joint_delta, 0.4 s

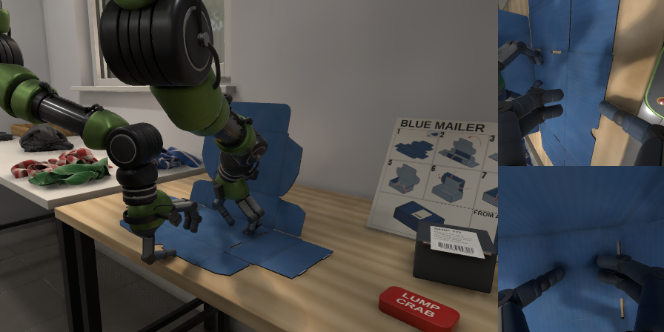R joints -23 1 67 41 -47 86, 458 -24 6, 24 -4 -97, -3 -100 3, 40, tips 0 -29 129, 12 28 130, -12 29 131. L joints -63 -13 84 -2 -69 62, 294 -16 22, 67 -2 -74, -74 2 -67, 45, tips 0 32 129, 12 -30 131, -12 -31 130. Torso joints 797. Base. Camera -135 -561 330, 74 64 -21, 65 -76 1

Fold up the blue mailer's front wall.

R496508473499516495510t500490504i500500500m500499502 L523508497499496478501t500501501i500500500m500500500 T499 B500500500
